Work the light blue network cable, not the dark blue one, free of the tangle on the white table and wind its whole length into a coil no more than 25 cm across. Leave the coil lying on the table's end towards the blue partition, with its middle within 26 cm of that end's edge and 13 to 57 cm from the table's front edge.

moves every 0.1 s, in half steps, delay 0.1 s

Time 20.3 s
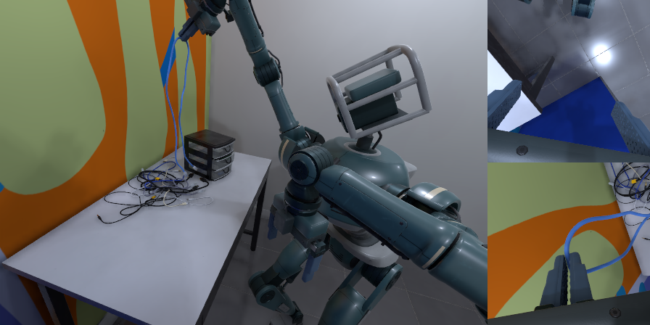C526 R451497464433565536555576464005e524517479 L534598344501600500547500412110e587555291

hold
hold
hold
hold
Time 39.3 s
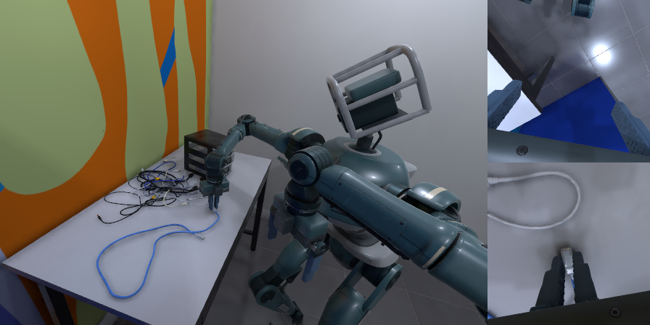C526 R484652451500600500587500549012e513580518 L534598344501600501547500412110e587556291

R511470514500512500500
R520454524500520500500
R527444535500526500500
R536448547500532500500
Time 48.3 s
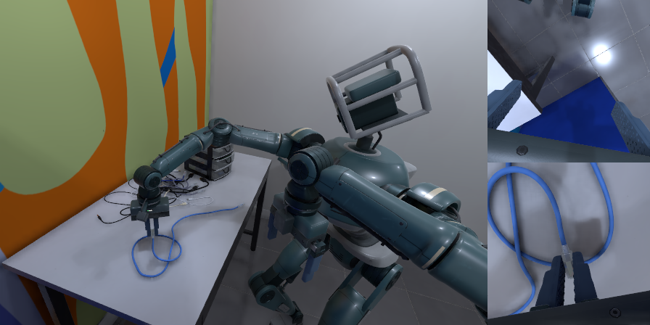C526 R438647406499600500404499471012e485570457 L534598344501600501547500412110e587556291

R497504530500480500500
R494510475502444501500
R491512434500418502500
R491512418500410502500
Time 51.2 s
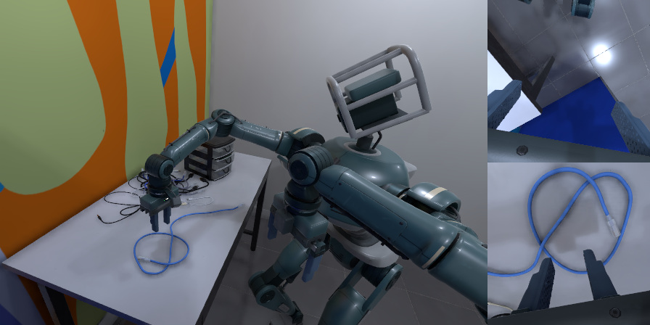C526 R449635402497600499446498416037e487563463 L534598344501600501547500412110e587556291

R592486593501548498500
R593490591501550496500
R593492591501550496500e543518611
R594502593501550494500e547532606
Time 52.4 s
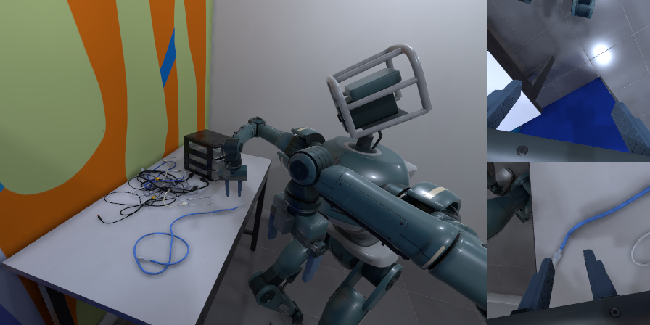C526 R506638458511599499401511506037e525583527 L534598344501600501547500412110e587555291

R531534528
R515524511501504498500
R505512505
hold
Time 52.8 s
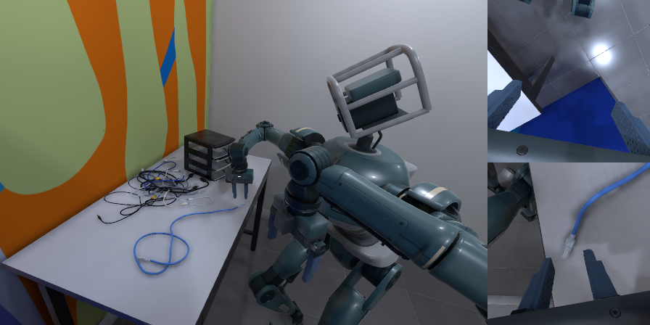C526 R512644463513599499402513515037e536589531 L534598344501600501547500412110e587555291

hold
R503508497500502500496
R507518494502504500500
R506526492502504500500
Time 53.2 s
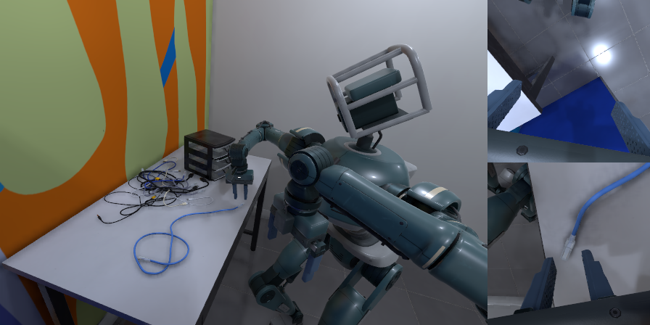C526 R512646463513599499402513516033e536589531 L534598344501600500547500412110e587555291

R505528495500504500500
R503526497
R502522500
R500514500
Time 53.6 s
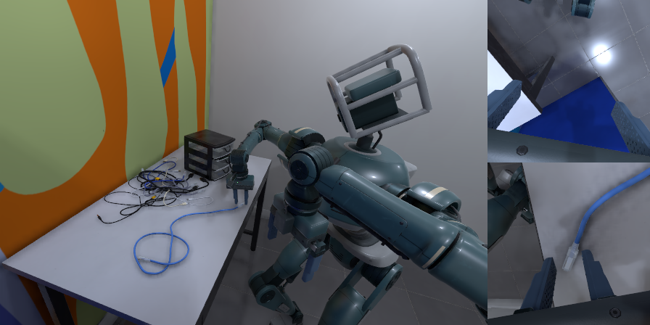C526 R513651462513599499403513518033e535588531 L534598344500600500547500412110e587555291

hold
hold
hold
R500500498500500500468
hold
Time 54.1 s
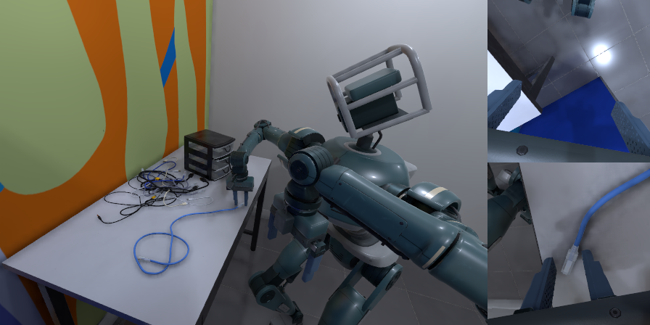C526 R513652462513599499403513518033e534587531 L534598344501600500547500412110e587555291

R500500500
hold
hold
hold
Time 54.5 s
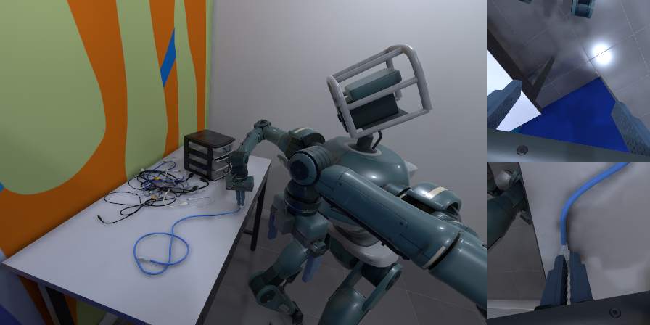C526 R513652461513599499403513518000e534587531 L534598344500600501547500412110e587555291

hold
R500506500
hold
hold
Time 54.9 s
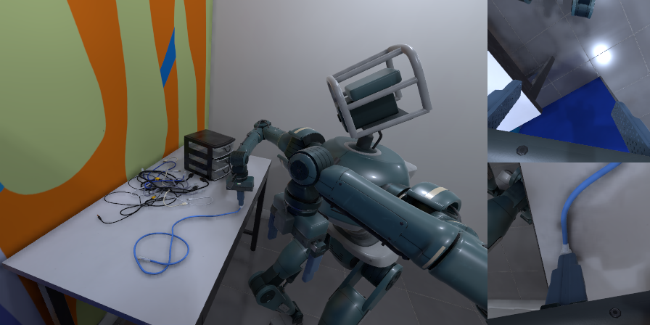C526 R513652461513599499403513518000e534587531 L534598344500600501547500412110e587555291

hold
hold
R500504500500500500532
R500500500
hold
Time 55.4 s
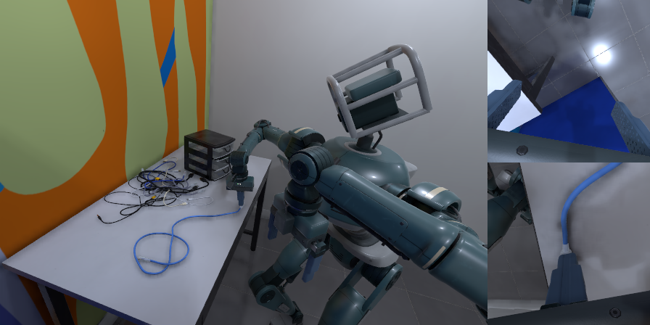C526 R513652461513599499403513518000e534587531 L534598344500600501547500412110e587555291

hold
hold
hold
hold
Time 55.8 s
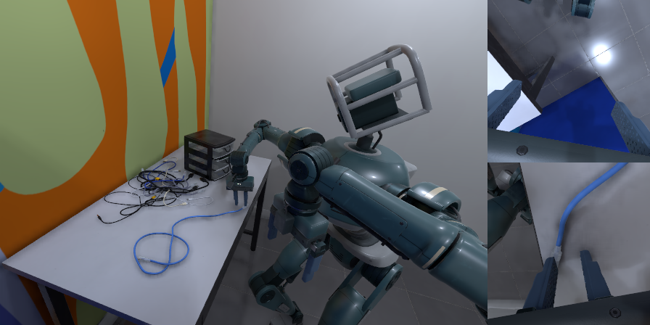C526 R513652461513599499403513518032e534587531 L534598344501600501547500412110e587555291

R500498500
R500490500e502492500 L500490500e500492500
R500474500e500476500 L500474500e500474500
R500458500e500460500 L500458500e500458500
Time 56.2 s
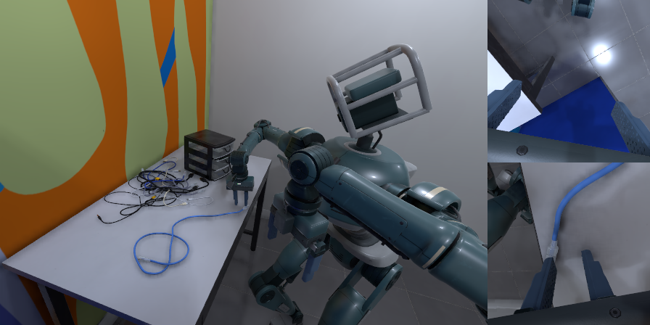C526 R513651461513599499403513518032e534587531 L534597344501600501547500412110e587555291

R500448502e502452500 L500448500e500450502
R500444502e502456501 L500444500e500452502
R500454500e500460500 L500452500e500458500
R500460498e498460500 L500460500e500460500
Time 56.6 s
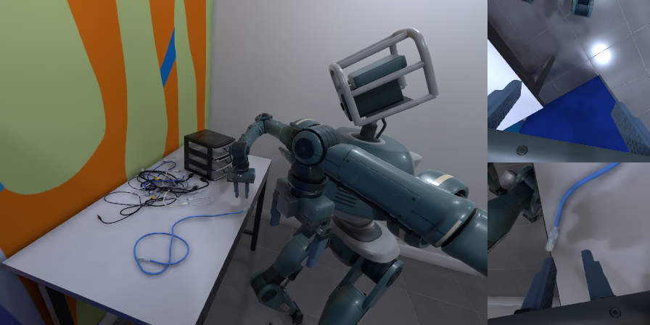C526 R513641462513599499403513518032e535578531 L534587344500600501547500412110e587545291

R500470500e498460499 L500472500e500464498
R500484500e498468499 L500484500e500476498
hold
hold
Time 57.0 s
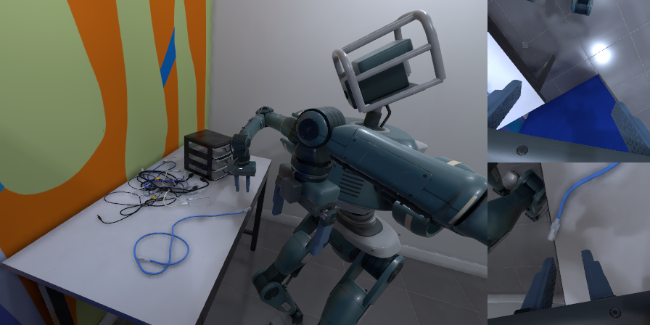C526 R513634461513599499403513518032e534570531 L534580344500600500547500412110e587538291

L500500500
hold
R502500500500500500528
R506510492500494498500
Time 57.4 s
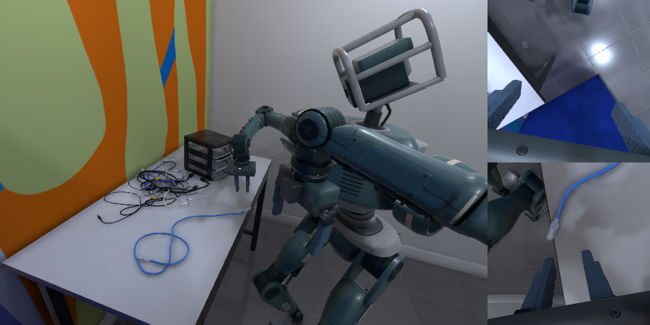C526 R513635461513599499403513518032e534570531 L534581344501600500547500412110e587538291

R515522484501484494500
R521532477500478492500
R525536474498474492500
R521542477498474499500
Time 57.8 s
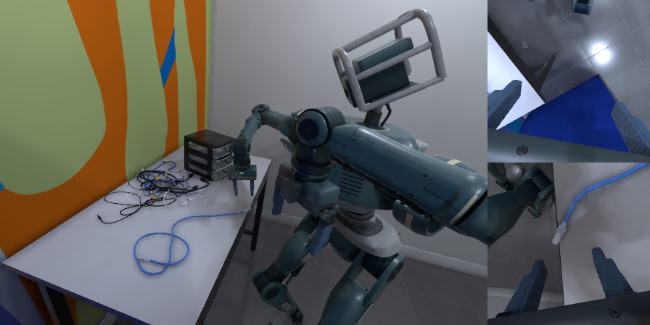C526 R516639459517599501402517509060e528568528 L534581344501600500547500412110e587538291

R516548482497478505500
R511546487496484511500
R506540492496490511500
R503524497498496509500e497506497
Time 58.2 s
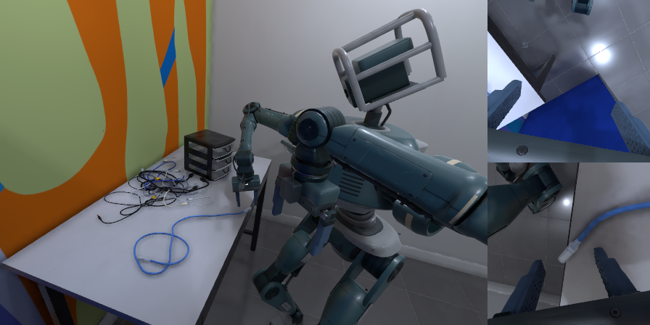C526 R519648455514599502401514493060e519566523 L534581344501600500547500412110e587538291

Re504506501
hold
hold
hold
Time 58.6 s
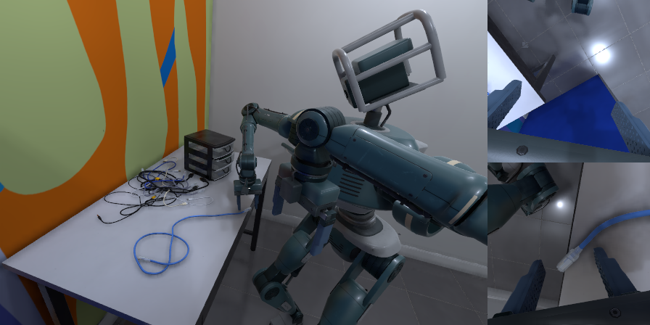C526 R520651454510599501401511491060e518567522 L534581344501600501547500412110e587538291

R498504500
R500508500
R500510500
R500508500
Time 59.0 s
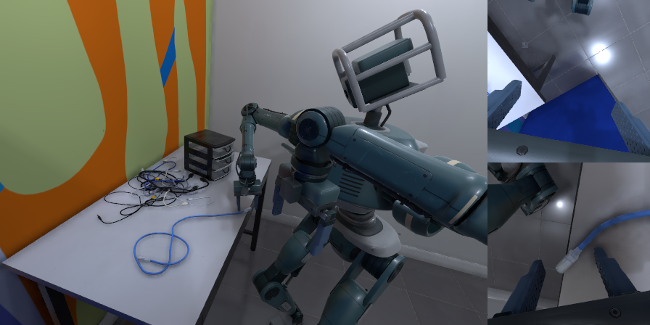C526 R520652454510599501401511491060e517567522 L534581344501600500547500412110e587538291

R500508500e504506501
R500510500e507510503
R500510500e502508500
R500500500e496500499
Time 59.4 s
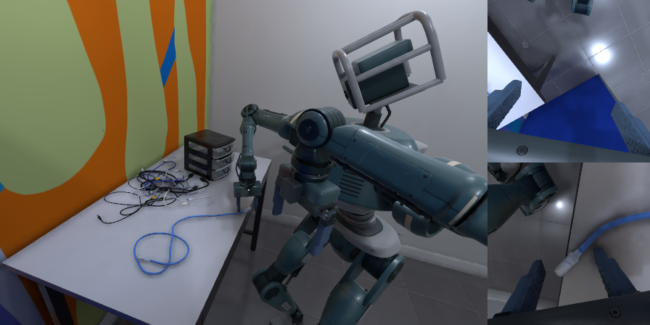C526 R520654454510599501401510491060e518568522 L534581344500600501547500412110e587539291

hold
L500502500
hold
hold
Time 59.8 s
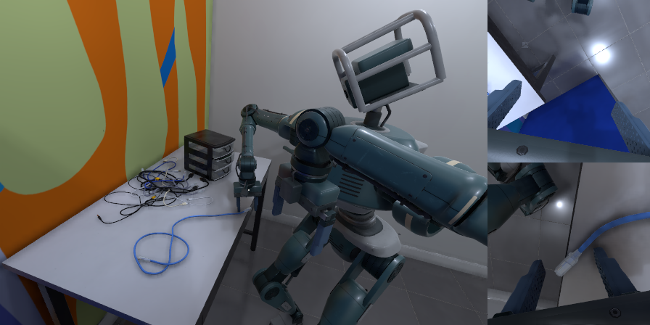C526 R520654454510599501401510491060e517568522 L534581344501600500547500412110e587538291

hold
R500500500500500500460
R500500500500500500460
R500500500500500500460
R500500500500500500460
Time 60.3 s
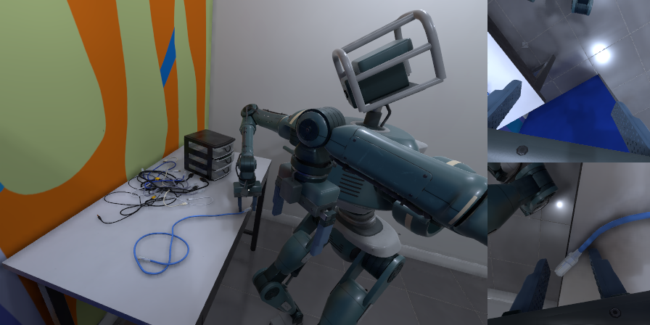C526 R520654454510599501401510491043e517568522 L534581344501600501547500412110e587538291

R500500500500500500461
hold
hold
hold
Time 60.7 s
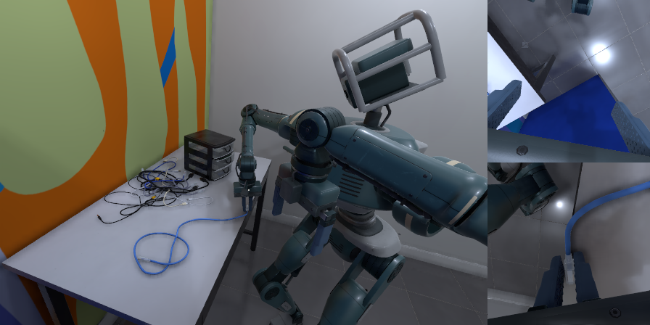C526 R520654454510599501401510491012e517568522 L534581344501600501547500412110e587538291

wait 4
R500502500
hold
hold
R500504500
hold
hold
R487492499498494500500
R473482498497486503500
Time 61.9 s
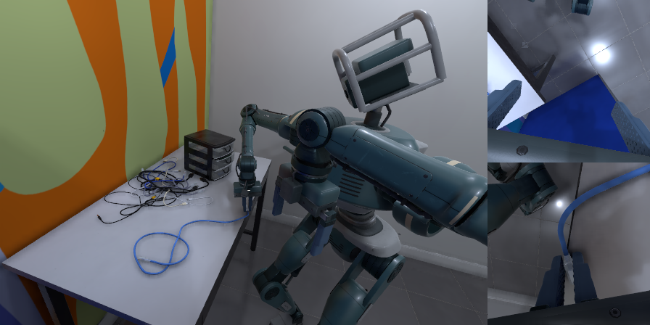C526 R520654454510599502401510491012e517568522 L534581344500600501547500412110e587538291

R445474494496472507500
R422474494494456512500
R408476495494442512500
R410480503496432509500
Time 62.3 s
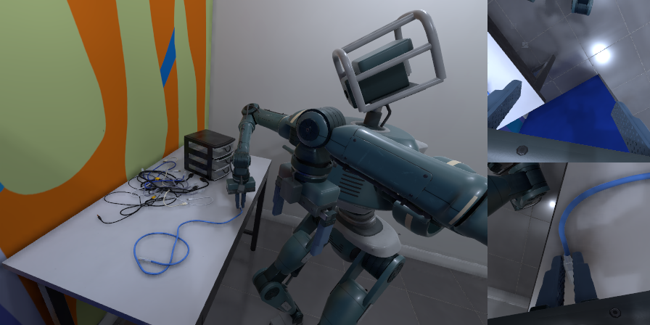C526 R509649453505600500404505472012e518567522 L534581344501600501547500412110e587538291

R423486512497416507500
R440492522499404504500
R464496531499396502500
R487500534500394502500
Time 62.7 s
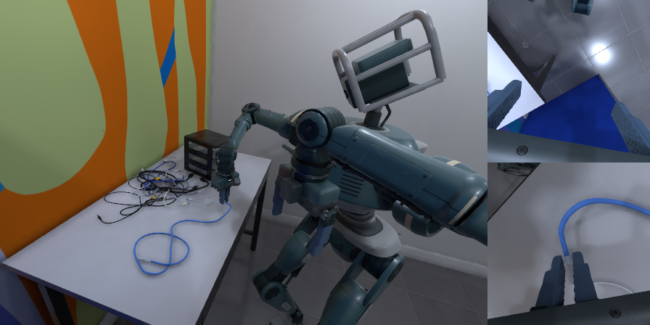C526 R493646456501600499435500424012e518566522 L534581344501600501547500412110e587538291

R497500523500392502500
R493500506500392500500
R474500484500392500500
R455502465500392500500
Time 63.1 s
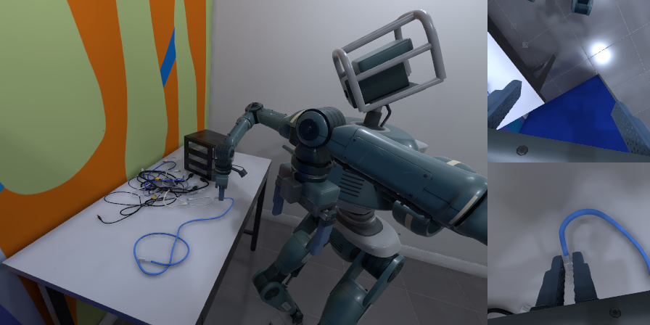C526 R490646460500600499506499400012e521566524 L534581344500600500547500412110e587538291

R437502451500396500500
R427500441500402502500
R423498434500406502500e429498434
R422498432499408502500e434496427
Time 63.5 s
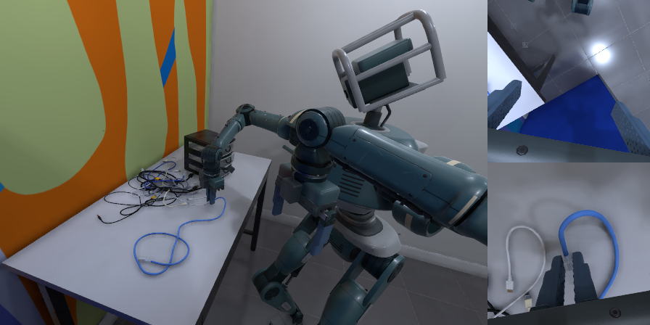C526 R478646451501600500572499431012e509567515 L534581344500600500547500412110e587538291

R425498435498412500500e442496427
R434500437500416500500
R444500445500428502500
R455500455499440502500
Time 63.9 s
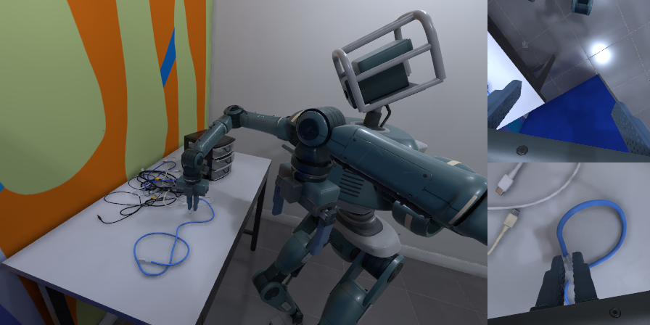C526 R463646437501600499599499488012e496567500 L534581344500600500547500412110e587538291

R468500468498456500500
R478500478500470500500
R489500490500486502500
R497500497
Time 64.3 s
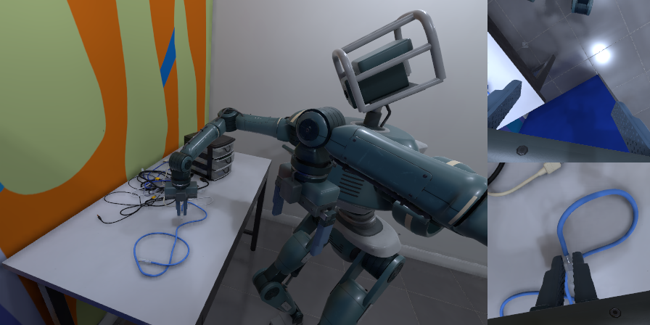C526 R456646430501600499598499521012e492568491 L534581344501600500547500412110e587539291

R500500502500500500500
R500500500
hold
R500500498500498500500
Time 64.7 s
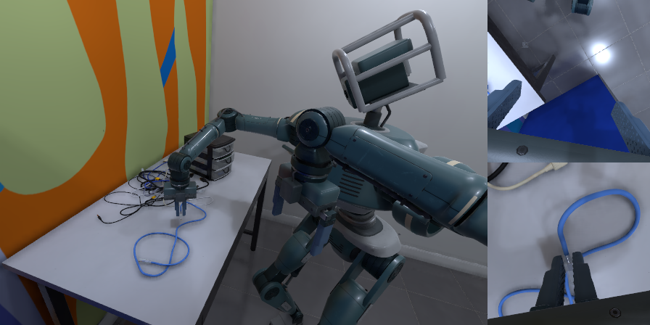C526 R455646429500600500597500523012e492568491 L534581344501600501547500412110e587539291

R493500496500490500500
R486500491500480500500
R476500483500468500500
R465500475500454500500
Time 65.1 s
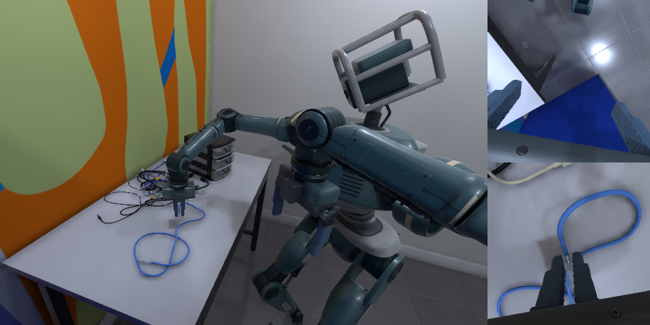C526 R454646428500600500595500530012e491568490 L534581344501600501547500412110e587539291

R453500466500440500500e482500449
R445500459500426502500e479502435
R447498449500416502500e481508428
R454498443500410500500e487510427
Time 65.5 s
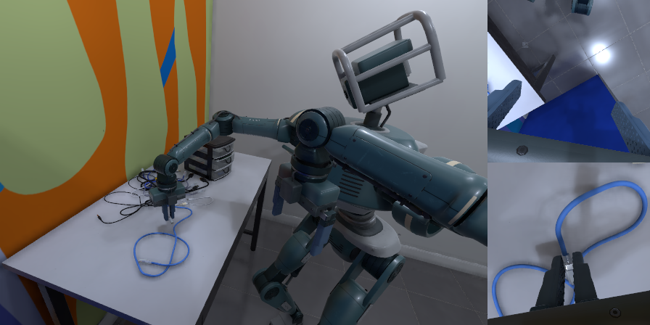C526 R445646422500600500575500566012e487569479 L534581344501600500547500412110e587539291

R459500440500408500500e490510422
R465500436499408502500e491510420
R481500435499406502500
R497498435500406500500
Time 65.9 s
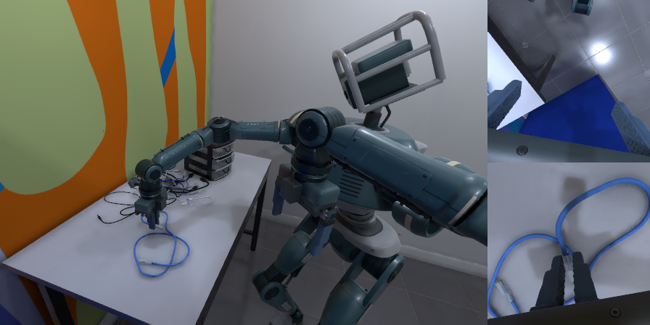C526 R436646409500600500520500598012e485571463 L534581344500600500547500412110e587539291

R514500435500408500500
R524500437500412500500
R539500446500422502500e500498475
R553500455498434500500e499492494
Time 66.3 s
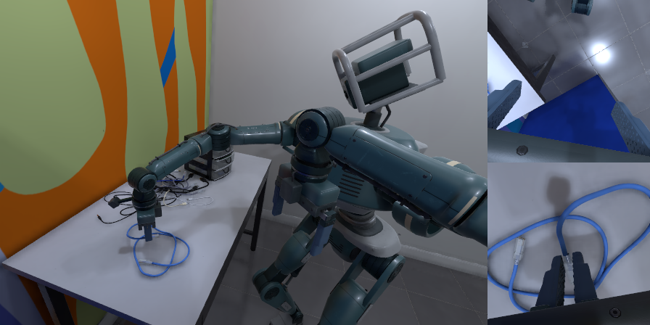C526 R438645396500600500455500589012e485573451 L534581344501600500547500412110e587539291

R569502469498446500500e495490514
R579504479500454500500
R587508488500460498500
R587506488500464498500
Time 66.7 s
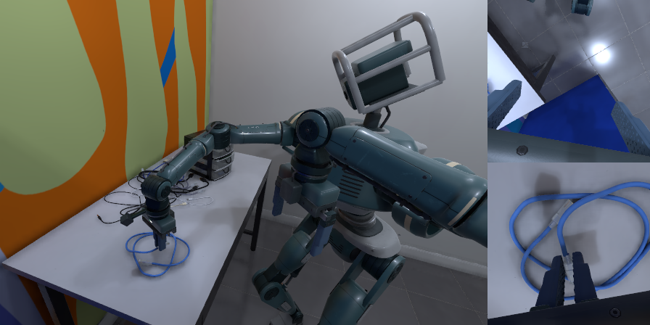C526 R451646388499600500423500563012e485572453 L534581344501600501547500412110e587539291

R582510483500468498500
R575512476500472500500
R560512476500476500500
R542510480500482500500
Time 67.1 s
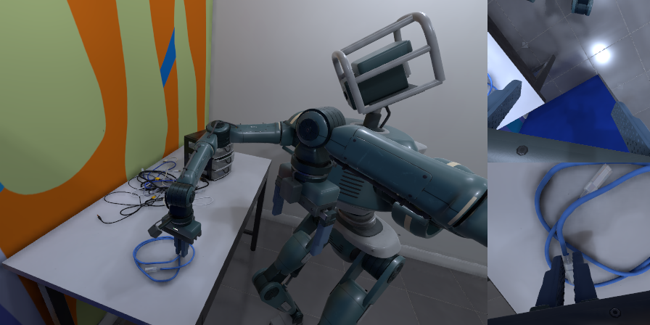C526 R468648385500600499410500543012e485572455 L534581344501600501547500412110e587539291

R519514492500494498500
R499518504500504498500e501506494
R492514508
hold
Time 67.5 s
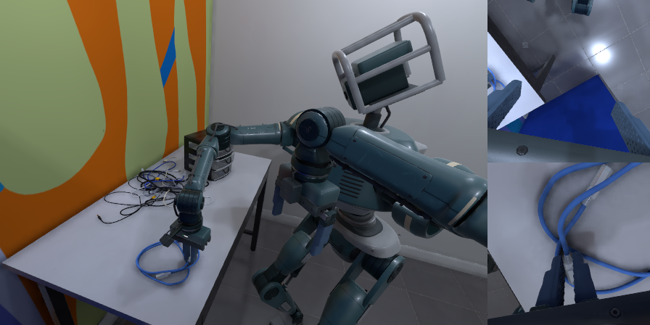C526 R473651383500600500407501537012e485573453 L534581344501600501547500412110e587539291

hold
hold
R500500500502502500523
hold
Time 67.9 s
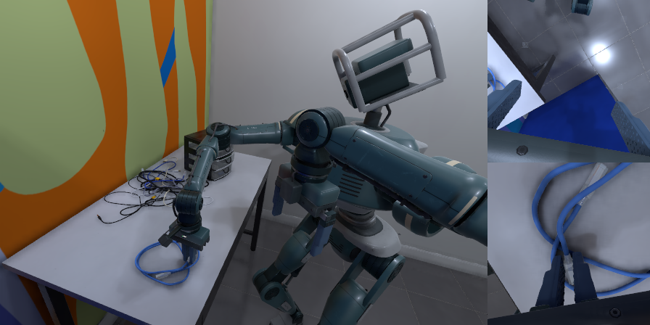C526 R473652383500600499407501538012e485573454 L534581344501600500547500412110e587539291

R500500500500500500500
hold
hold
hold
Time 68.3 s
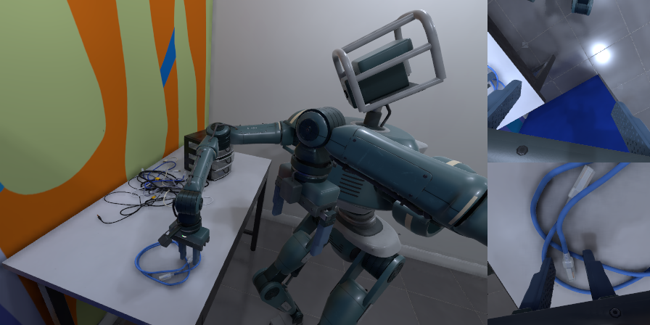C526 R473652383500600500408501538035e485573453 L534581344501600501547500412110e587538291

hold
hold
R500484498
R500464500500500502500
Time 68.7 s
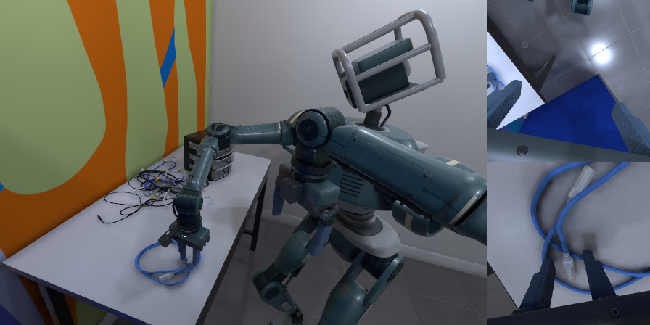C526 R473652383500600500408501538035e485573453 L534581344501600500547500412110e587538291

R500444500
R501430506
R507410521500506500500e497450531 Le500502500
R516396541502510500500e500442553
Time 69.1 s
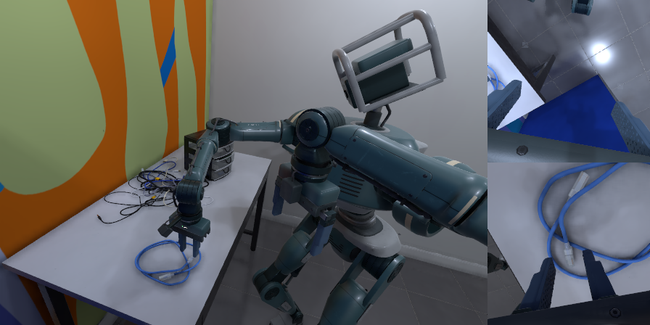C526 R473641383499600500408500538035e485568455 L534581344501600501547500412110e587538291

R522390559502512500500e505442565
R525392570500514500500
R527400582500518500500
R532412591502520500500
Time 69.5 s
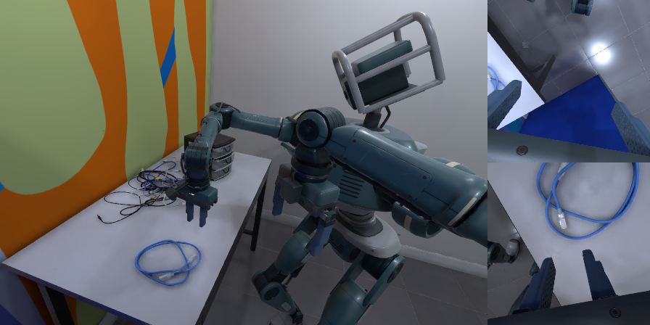C526 R477619394499600500411499546035e486557469 L534581344501600501547500412110e587539291

R535430605501522498500
R537446615501522498500
R539456622500524498500e556494614
R540460620500524500500
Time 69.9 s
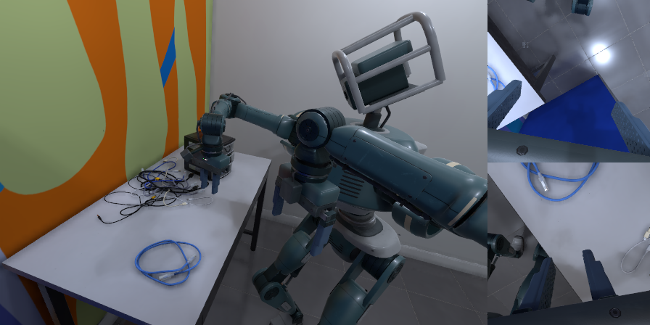C526 R484603415499600500419500559035e492552490 L534581344501600501547500412110e587539291

R536464609502522500500
R530470594501520498500
R523476571501516498500
R518484549502510500500
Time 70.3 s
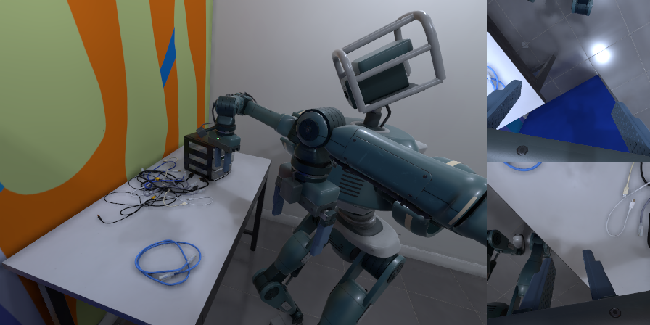C526 R491596438499600499429500571035e505554511 L534581344501600501547500412110e587539291

R508492525
hold
hold
hold
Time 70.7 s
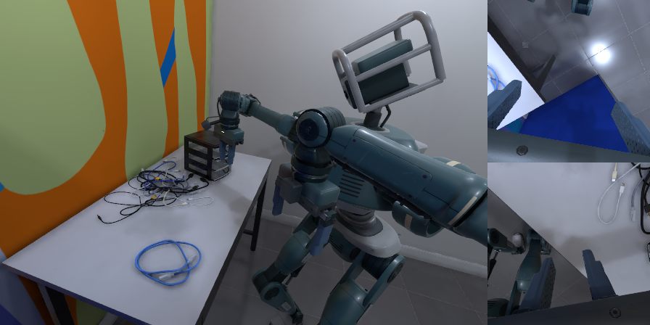C526 R494593444499600500432499574035e510556515 L534581344501600501547500412110e587539291

hold
hold
hold
hold
